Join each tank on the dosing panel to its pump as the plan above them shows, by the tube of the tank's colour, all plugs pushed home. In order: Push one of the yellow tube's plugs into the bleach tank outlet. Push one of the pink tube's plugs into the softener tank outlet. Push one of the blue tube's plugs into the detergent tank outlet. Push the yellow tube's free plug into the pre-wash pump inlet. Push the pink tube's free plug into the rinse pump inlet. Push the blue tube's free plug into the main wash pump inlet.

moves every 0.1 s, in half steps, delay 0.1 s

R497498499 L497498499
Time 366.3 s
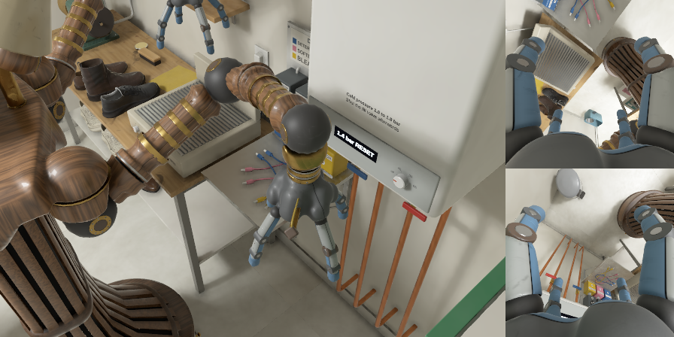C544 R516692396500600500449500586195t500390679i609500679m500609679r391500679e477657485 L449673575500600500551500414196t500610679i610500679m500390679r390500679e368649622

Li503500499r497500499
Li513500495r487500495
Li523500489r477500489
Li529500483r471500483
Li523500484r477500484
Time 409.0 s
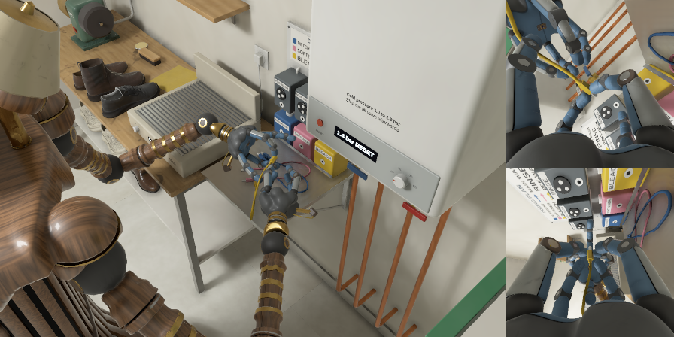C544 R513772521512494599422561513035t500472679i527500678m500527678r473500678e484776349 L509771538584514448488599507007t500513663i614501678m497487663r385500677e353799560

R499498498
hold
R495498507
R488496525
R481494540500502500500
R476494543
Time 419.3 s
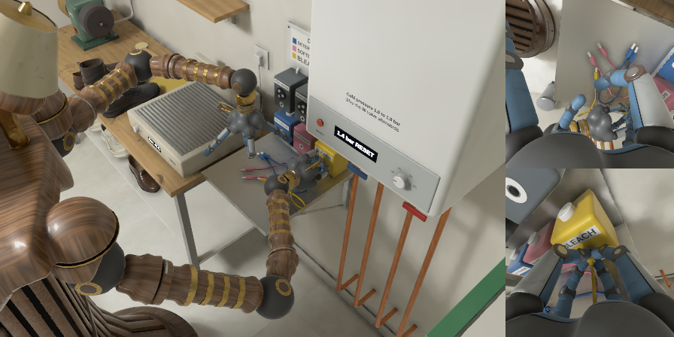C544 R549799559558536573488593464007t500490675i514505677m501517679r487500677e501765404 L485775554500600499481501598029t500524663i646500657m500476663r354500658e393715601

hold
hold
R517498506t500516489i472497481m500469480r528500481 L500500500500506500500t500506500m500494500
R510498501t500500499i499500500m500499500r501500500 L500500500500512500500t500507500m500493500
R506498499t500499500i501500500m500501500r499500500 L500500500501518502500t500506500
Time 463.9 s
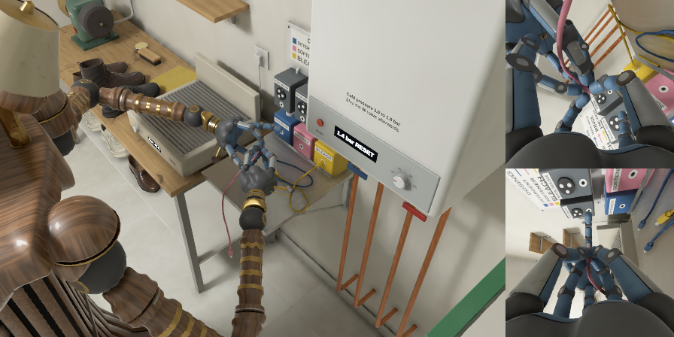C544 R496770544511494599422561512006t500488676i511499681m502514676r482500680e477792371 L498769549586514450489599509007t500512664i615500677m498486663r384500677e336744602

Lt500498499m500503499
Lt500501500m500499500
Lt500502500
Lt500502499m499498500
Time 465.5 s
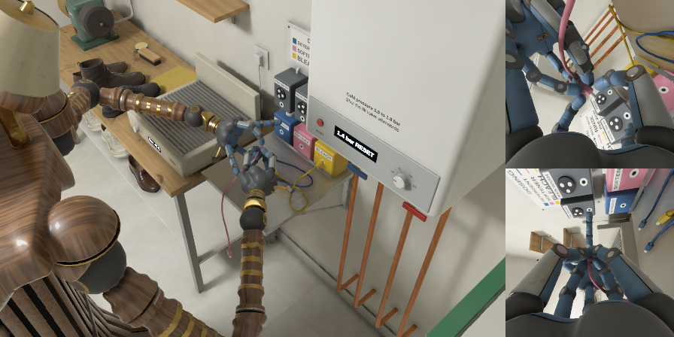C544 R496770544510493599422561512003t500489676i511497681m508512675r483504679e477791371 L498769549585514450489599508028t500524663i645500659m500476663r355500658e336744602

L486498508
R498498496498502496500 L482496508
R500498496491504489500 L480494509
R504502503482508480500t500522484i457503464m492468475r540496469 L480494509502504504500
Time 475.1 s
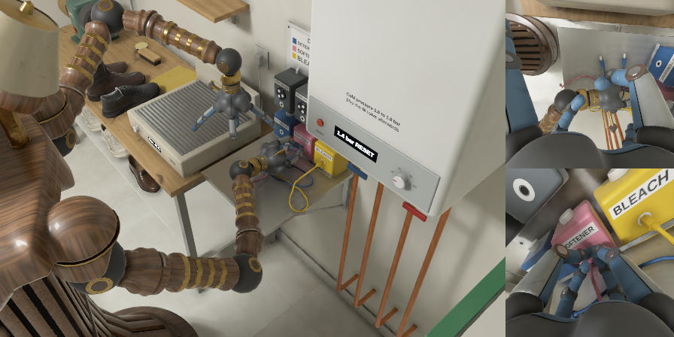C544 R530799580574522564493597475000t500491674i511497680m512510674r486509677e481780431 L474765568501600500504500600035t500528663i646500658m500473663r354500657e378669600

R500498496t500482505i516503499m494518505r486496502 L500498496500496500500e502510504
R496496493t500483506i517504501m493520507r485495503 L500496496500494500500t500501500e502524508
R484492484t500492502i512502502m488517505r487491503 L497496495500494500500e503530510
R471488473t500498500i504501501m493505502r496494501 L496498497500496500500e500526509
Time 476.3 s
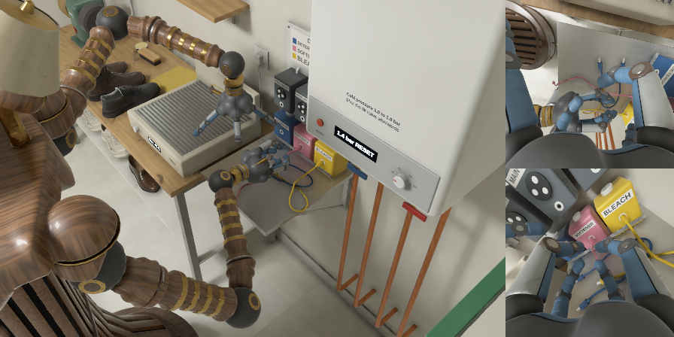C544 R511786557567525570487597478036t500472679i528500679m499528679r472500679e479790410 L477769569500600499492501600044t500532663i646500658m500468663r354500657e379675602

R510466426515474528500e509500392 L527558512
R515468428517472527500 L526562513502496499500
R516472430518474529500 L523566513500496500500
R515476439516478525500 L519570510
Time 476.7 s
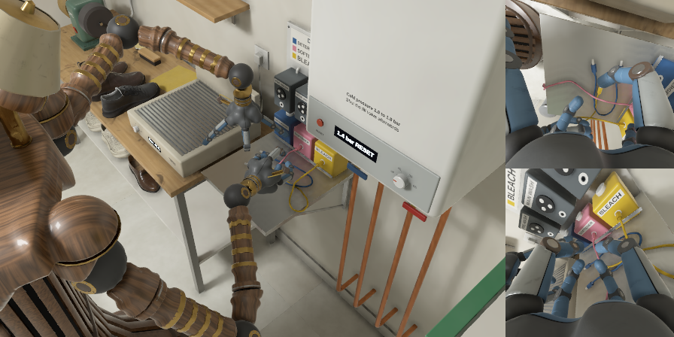C544 R513780542547527584471595486036t500472679i528500679m500528679r472500679e479792386 L483783572500600499489500599044t500532663i646500658m500468663r354500657e386683602

R511480453512482518500 L516570507502498499500
R506490474506488511500 L512558505
L505540502
L501518502
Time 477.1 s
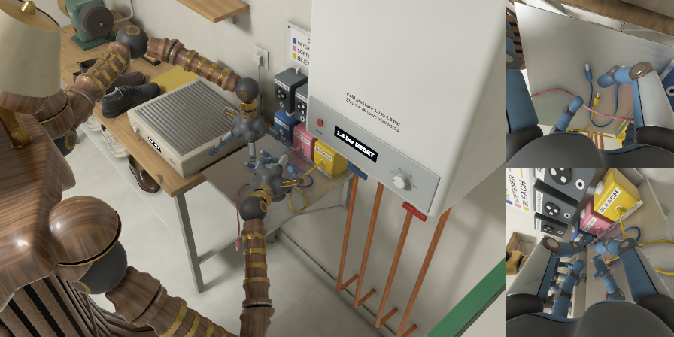C544 R515777534535526590462592489036t500472679i528500679m500528679r472500679e484785370 L486797574499600500488500599044t500532663i646500658m500468663r354500657e391693602

R499498498
hold
hold
hold
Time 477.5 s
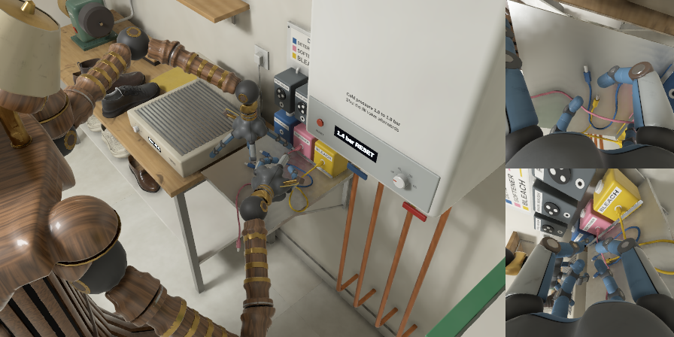C544 R515777534535526590462592488036t500472679i528500679m500528679r472500679e484784370 L487799574500600500488500599044t500532663i646500658m500468663r354500657e391694602

hold
hold
L500498500
R499498498
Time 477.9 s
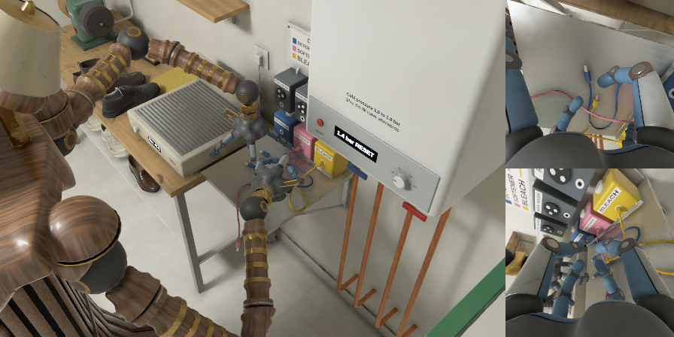C544 R515777534535526590462592488036t500472679i528500679m500528679r472500679e484784370 L487799574500600500488500599044t500532663i646500658m500468663r354500657e391694601

hold
hold
hold
hold
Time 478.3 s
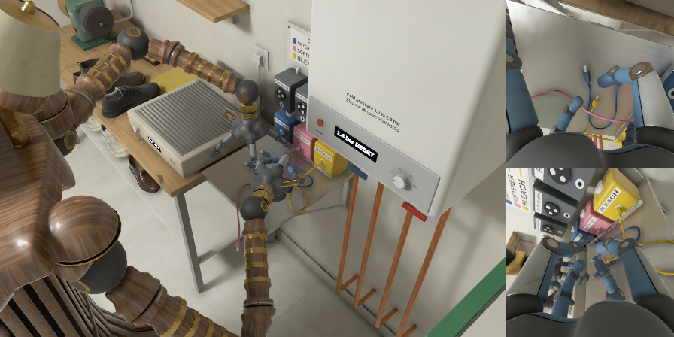C544 R515777535535526590462592488036t500472679i528500679m500528679r472500679e484784370 L487799575500600500488500599044t500532663i646500658m500468663r354500657e391694601

L491520496500498500500
L485544494
L485552494
L489548497
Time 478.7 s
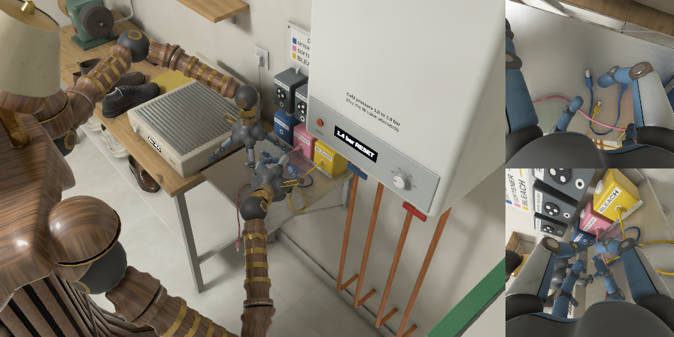C544 R515777534535526590462592488036t500472679i528500679m500528679r472500679e484784370 L485805574500600500487500599044t500532663i646500658m500468663r354500657e391697602

L494542497
L496534497t500496500m500503500
R499498498 L499518498502498499500t500494500m500505500
L499504498m500505500
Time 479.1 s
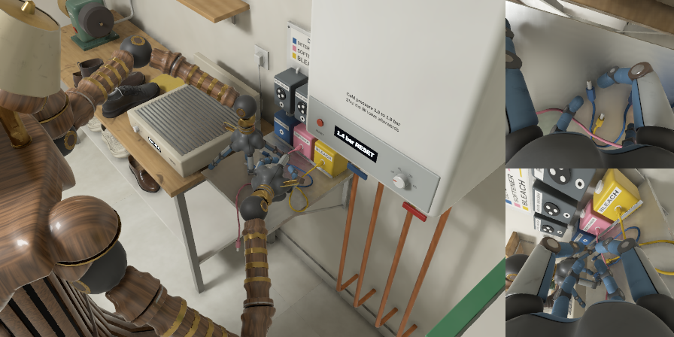C544 R515777535535526590462592488036t500472679i528500679m500528679r472500679e484784370 L484814574500600500487500599041t500530663i646500658m500469663r354500657e392702602

L498498496500500500500t500495500m500505500
Lt500495500m500505500
Lt500495500m500505500
Lt500495500m500506500
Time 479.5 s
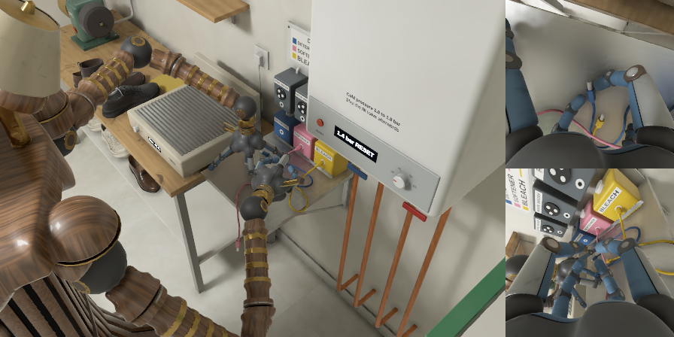C544 R515777535535526590462592488036t500472679i528500679m500528679r472500679e484784370 L484814574500600500487500599028t500523663i646500658m500476663r354500657e392702602

Lt500495500m500506500
Lt500495500m500506500
Lt500495500m500506500
Lt500497498m500506496r501500501
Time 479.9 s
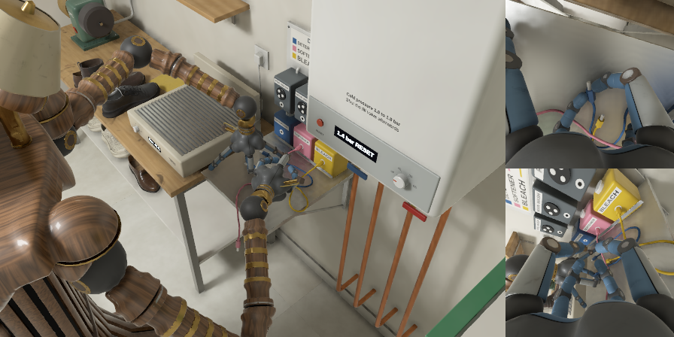C544 R515777535535526590462592488036t500472679i528500679m500528679r472500679e484784370 L484814574500600500487500599017t500517663i646500658m500481664r354500657e392702602

Lt500489490i494500505m500518485r505500504
Lt500482483i492500506m500528474r507500506
Lt500481483i492500506m499529472r508500506
Lt500483486i492500506m498524478r508500506
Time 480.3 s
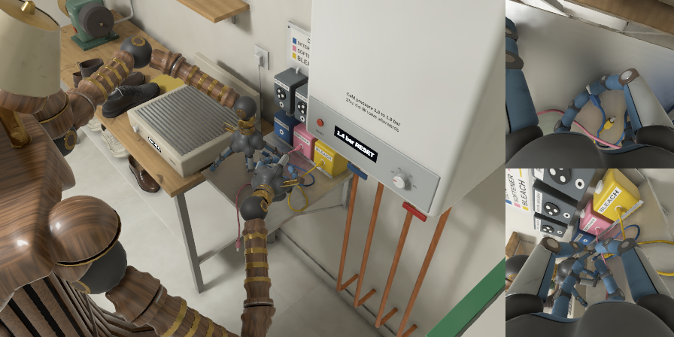C544 R515777535535526590462592488036t500472679i528500679m500528679r472500679e484784370 L484814574500600500487500599003t500512658i640500662m501489658r359500662e392703602

Lt500487491i492500506m499520483r508500506
Lt500490494i492500505m499515488r508500506
Lt500492496i492500505m499513491r508500506
Lt500490493i492500505m499517487r508500505
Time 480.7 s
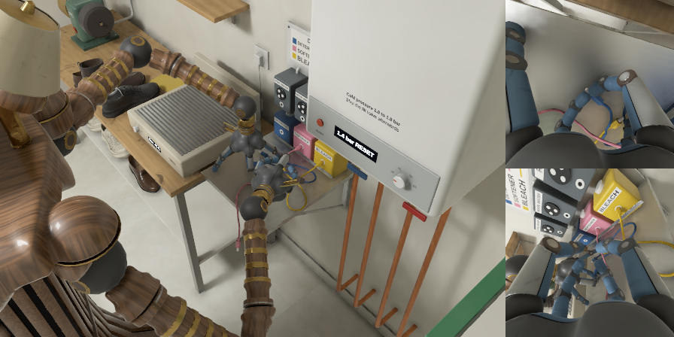C544 R515777535535526590462592488036t500472679i528500679m500528679r472500679e484784370 L484814574500600500487500599001t500510659i632500668m501490659r364500665e392702602

Lt500487490i492500505m499521483r508500505
Lt500484487i492500505m499524478r508500505
Lt500482484i492500505m499527474r508500505
Lt500480481i492500505m499530469r508500505
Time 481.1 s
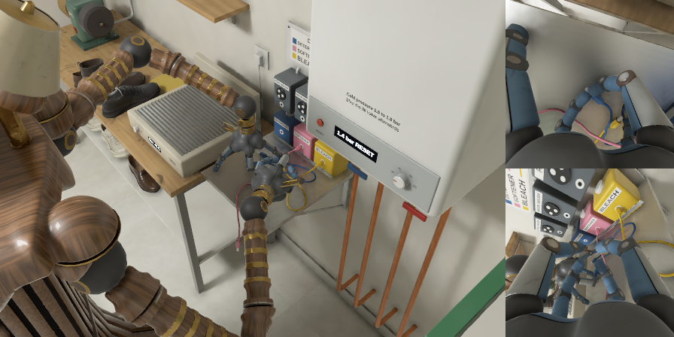C544 R515777535535526590462592488036t500472679i528500679m500528679r472500679e484784370 L484814574500600500487500599001t500510660i630500669m501490660r366500667e392702602

Li492500505
Li492500505r508500505
hold
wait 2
L497500499
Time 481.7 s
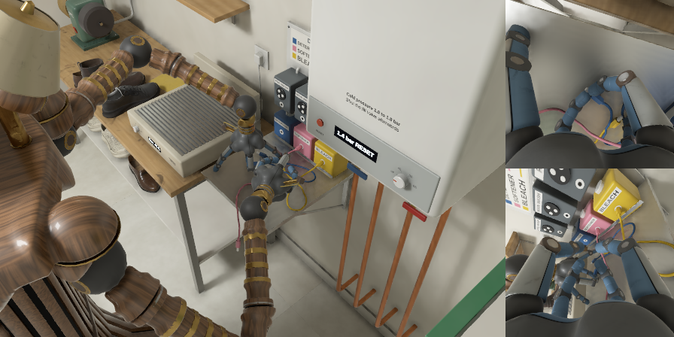C544 R515777535535526590462592488036t500472679i528500679m500528679r472500679e484784370 L484813574500600500487500599000t500510660i629500670m501490660r367500667e392702602

L495480503
L491454509i492500504r508500505
L489426517t500481483i494500503m499529471r508500505
L483412523503502501500t500484486i493500503m499525477r509500504
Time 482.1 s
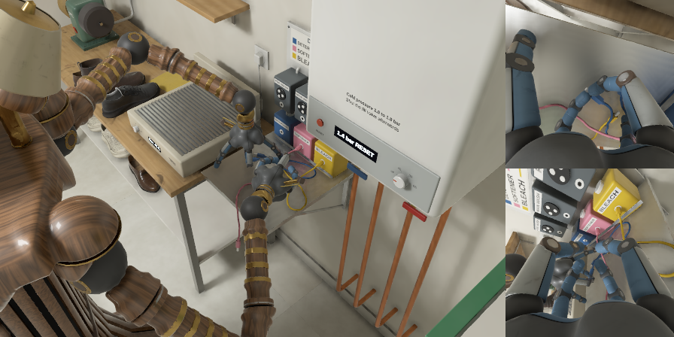C544 R515777535535526590462592488036t500472679i528500679m500528679r472500679e484784370 L483807575500600500487500599000t500510660i621500675m501490660r374500672e390699602

L475404530507508501500t500487489i491500504m499521482r509500504
L472402536513516502500t500488490i494500503m499520483r509500504
L470402537522528502500t500486488i497500501m499523480
L470402537530536500500t500484486i500500499m499526476r503500501e471424489
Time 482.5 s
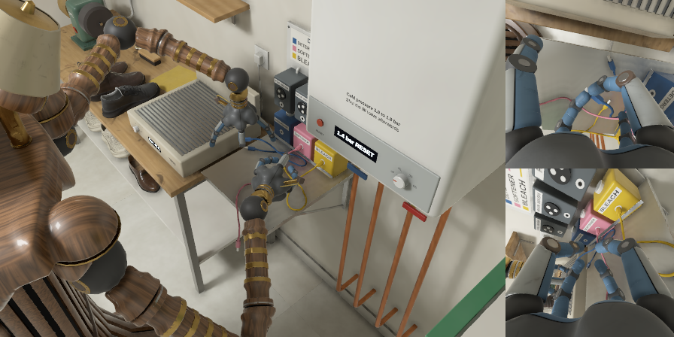C544 R515777535535526590462592488036t500472679i528500679m500528679r472500679e484784370 L478786583500600508496492600000t500510661i613500678m501490661r385500677e382685603

L472400532531540499500t500482483i502500499m499528472r499500500e462428489
L474398528532540496500t500479480m499530467e452462499
L477396524531540494500e441492509
L479396521530540493500m499531468e437510514
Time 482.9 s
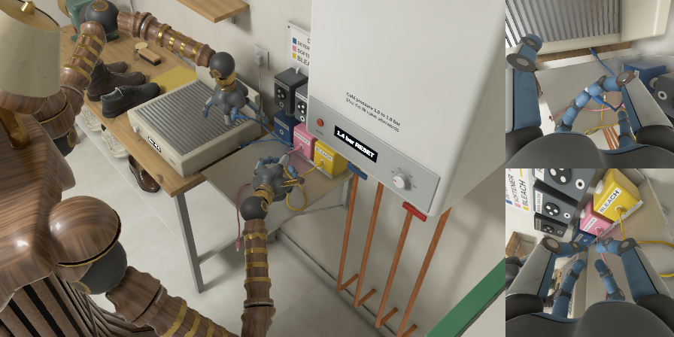C544 R515777534535526590462592488036t500472679i528500679m500528679r472500679e485784370 L472764591509595530525469592000t500509661i615500677m501490661r385500677e372670602

L484394516530540488500e434502509
L487392509531540485500e430502506
L490390503529540482500e428508506
L492392502526540481500e422500500
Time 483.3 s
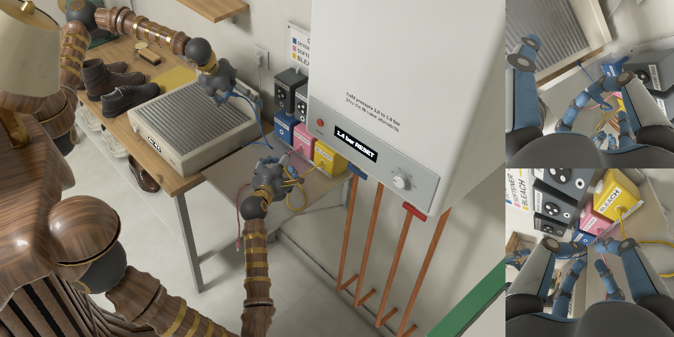C544 R515777535534526590462592488036t500472679i528500679m500528679r472500679e485784370 L470740595529585544547447571000t500509661i615500677m501490661r385500677e356670604

L493392504525540479500
L494392501523540476500
L494390501520540473500
L495392503517540472500
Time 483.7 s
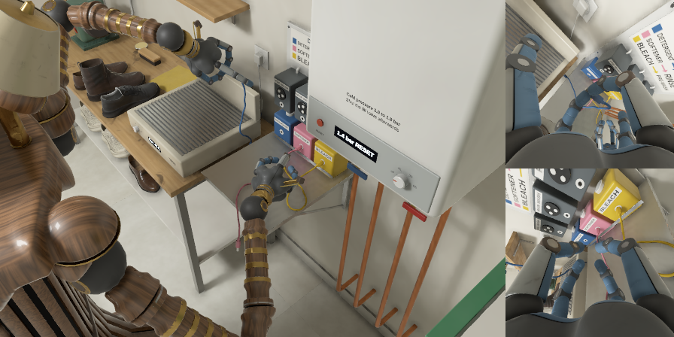C544 R515777535534526590462592488036t500472679i528500679m500528679r472500679e485784370 L469716596555570546554428544000t500509661i615500677m501490661r385500677e336668602

L495394503516540471500
L495400503515542469500e416560493
L496420505512542468500
L496444505509540467500
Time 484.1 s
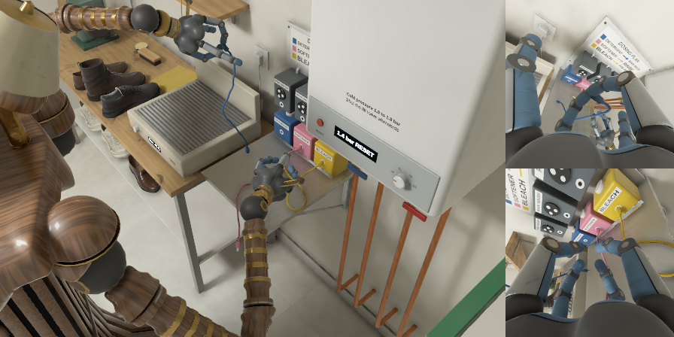C544 R515777535535526590462592488036t500472679i528500679m500528679r472500679e485784370 L469694596580551532548414518000t500509661i615500677m501490661r385500677e316676600

L497470504505532472500
L498490501502524478500
L499500498500514488500
hold
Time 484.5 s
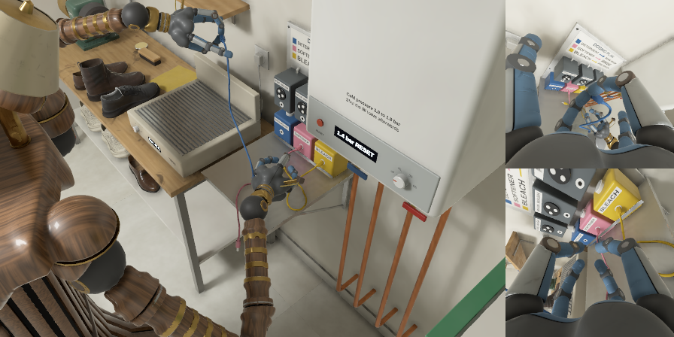C544 R515777535535526590462592488036t500472679i528500679m500528679r472500679e485784370 L469688597592535515535406505000t500509661i615500677m501490661r385500677e306694600

L502498495499500498500
L500496496499500498500
hold
hold
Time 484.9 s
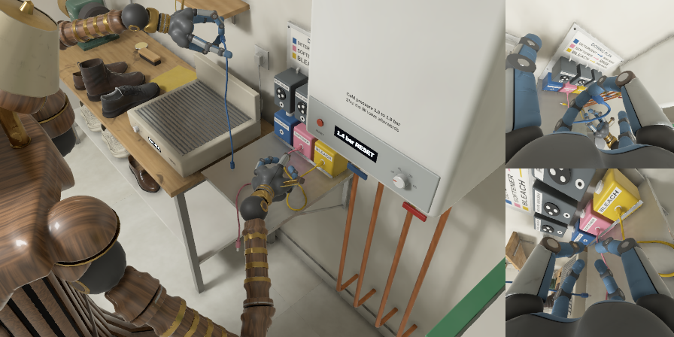C544 R515777535535526590462592488036t500472679i528500679m500528679r472500679e485784370 L469688597593534514534406505000t500509661i615500677m501490661r385500677e306696600

hold
hold
L500498496
hold
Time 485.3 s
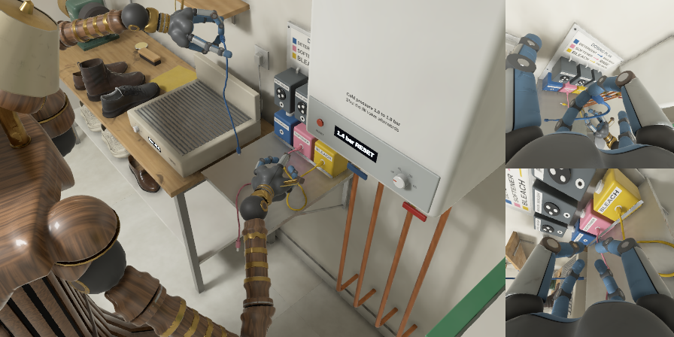C544 R515777535535526590462592488036t500472679i528500679m500528679r472500679e485784370 L469688597593534514534406505000t500509661i615500677m501490661r385500677e306697600

hold
hold
hold
L497498495
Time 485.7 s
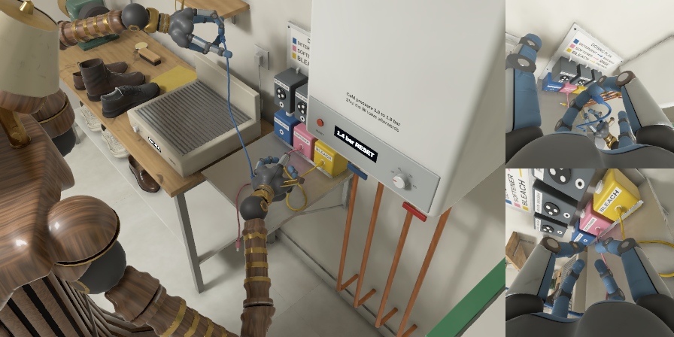C544 R515777535535526590462592488036t500472679i528500679m500528679r472500679e485784370 L469688597593534514534406505000t500509661i615500677m501490661r385500677e306697600

hold
hold
hold
hold
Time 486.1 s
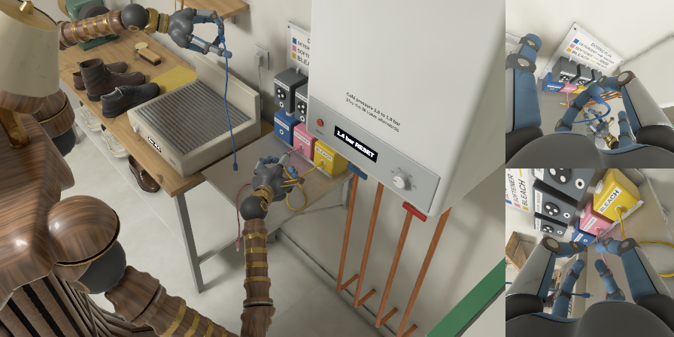C544 R515777535535526590462592488036t500472679i528500679m500528679r472500679e485784370 L469688597593534514534406505000t500509661i615500677m501490661r385500677e305697600

hold
hold
hold
hold
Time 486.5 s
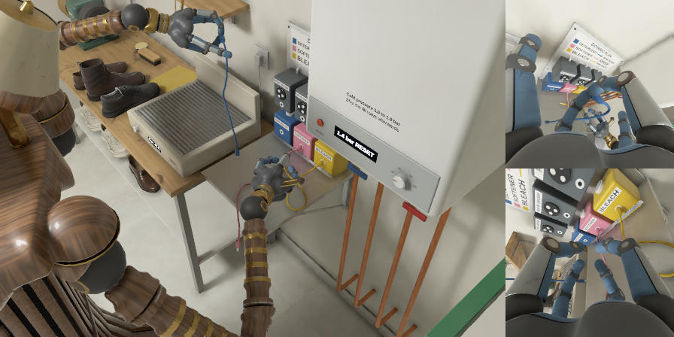C544 R515777535535526590462592488036t500472679i528500679m500528679r472500679e485784370 L469688597593534514534406505000t500509661i615500678m501490661r385500677e305697600

hold
hold
hold
hold
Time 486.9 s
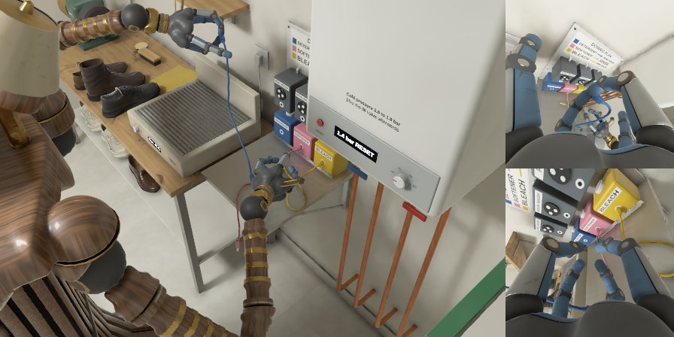C544 R515777535535526590462592488036t500472679i528500679m500528679r472500679e485784370 L469688597593534514534406505000t500509661i615500678m501490661r385500677e305697600

hold
hold
hold
hold
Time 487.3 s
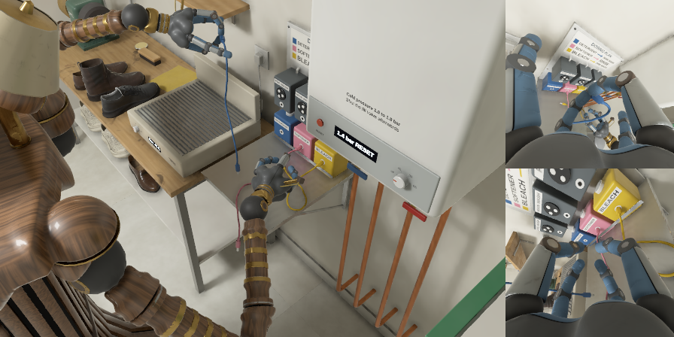C544 R515777535535526590462592488036t500472679i528500679m500528679r472500679e485784370 L469688597593534514534406505000t500509661i615500677m501490661r385500677e305697600

hold
hold
hold
hold
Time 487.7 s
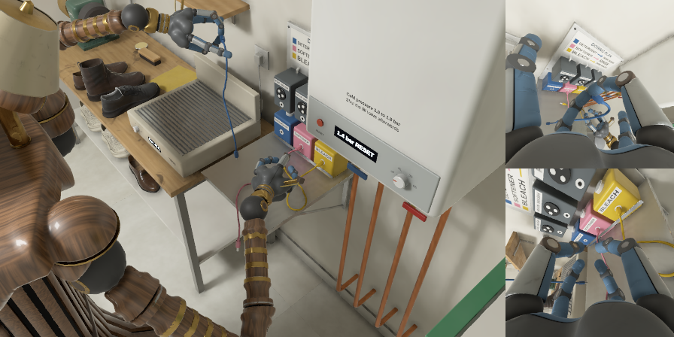C544 R515777535535526590462592488036t500472679i528500679m500528679r472500679e485784370 L469688597593534514534406505000t500509661i615500677m501490661r385500677e305697600

hold
hold
Lt500480481m499531467
hold
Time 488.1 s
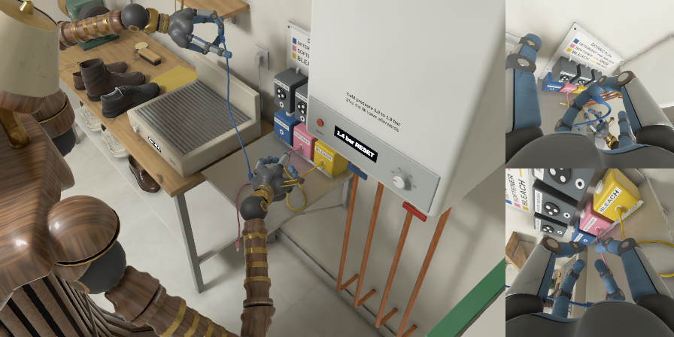C544 R515777535535526590462592488036t500472679i528500679m500528679r472500679e485784370 L469688597593534514534406505000t500509661i615500677m501490661r385500677e305697600

hold
hold
hold
hold
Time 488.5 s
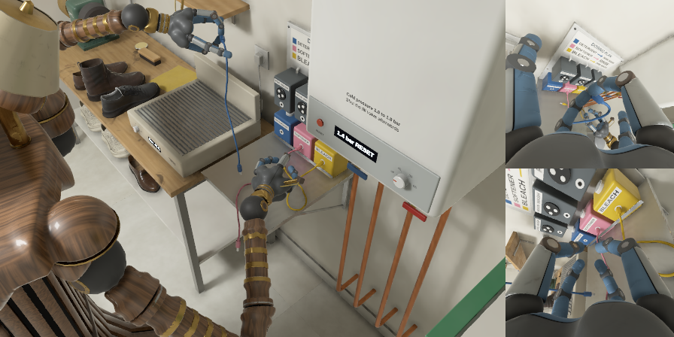C544 R515777535535526590462592488036t500472679i528500679m500528679r472500679e485784370 L469688597593534514534406505000t500509661i615500677m501490661r385500677e305697600

hold
hold
hold
hold
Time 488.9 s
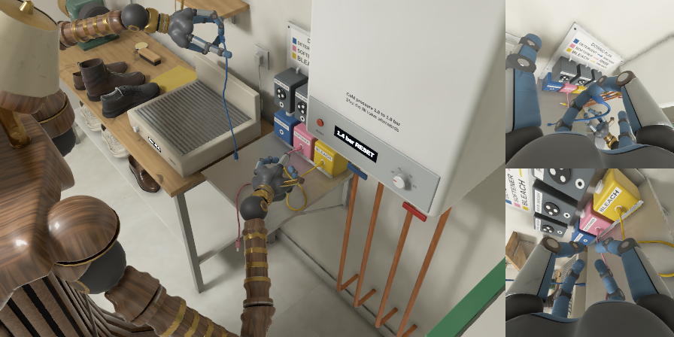C544 R515777535535526590462592488036t500472679i528500679m500528679r472500679e485784370 L469688597593534514534406505000t500509661i615500677m501490661r385500677e305697600

hold
hold
hold
hold
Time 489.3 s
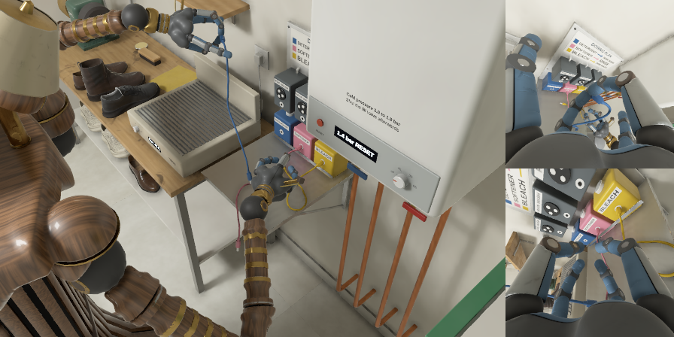C544 R515777535535526590462592488036t500472679i528500679m500528679r472500679e485784370 L469688597593534514534406505000t500509661i615500677m501490661r385500677e305697600

hold
hold
hold
hold
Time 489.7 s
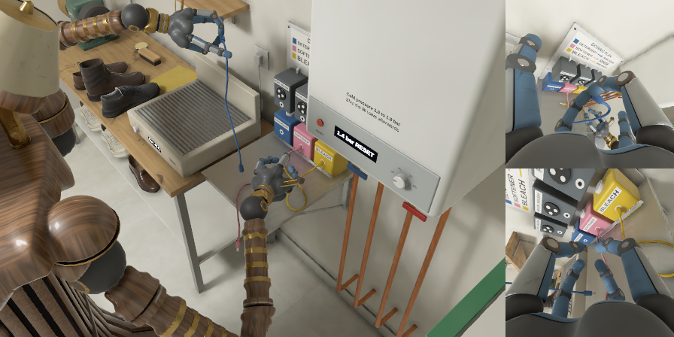C544 R515777535535526590462592488036t500472679i528500679m500528679r472500679e485784370 L469688597593534514534406505000t500509661i615500677m501490661r385500677e305697600

hold
hold
hold
hold
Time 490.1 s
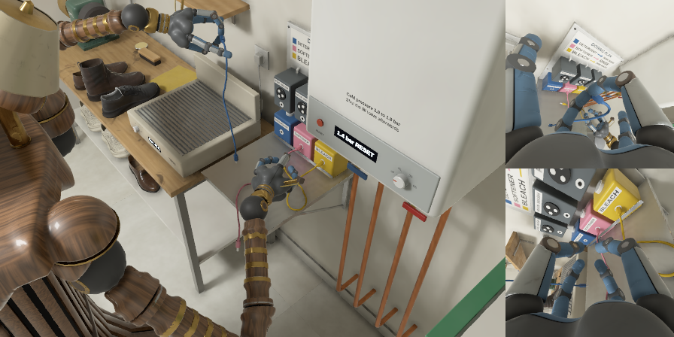C544 R515777535535526590462592488036t500472679i528500679m500528679r472500679e485784370 L469688597593534514534406505000t500509661i615500678m501490661r385500677e305697600

hold
hold
hold
hold
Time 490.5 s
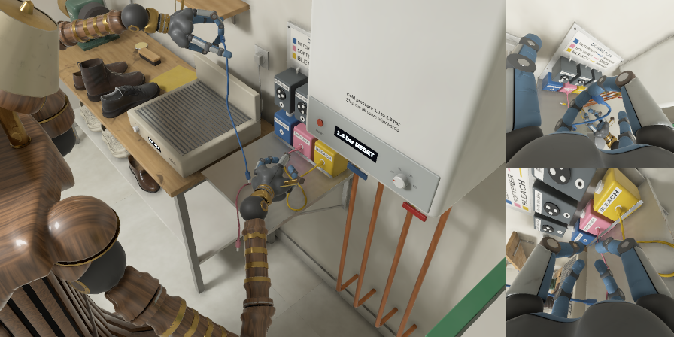C544 R515777535535526590462592488036t500472679i528500679m500528679r472500679e485784370 L469688597593534514534406505000t500509661i615500678m501490661r385500677e305697600

hold
hold
hold
hold
